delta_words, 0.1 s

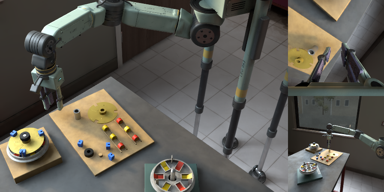R -307 897 921, 0 100 0, -94 0 35, 32. Base. Camera 1780, 0 68 73, 100 0 0

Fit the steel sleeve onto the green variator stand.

R right 3 up 5 near 1 B500500500
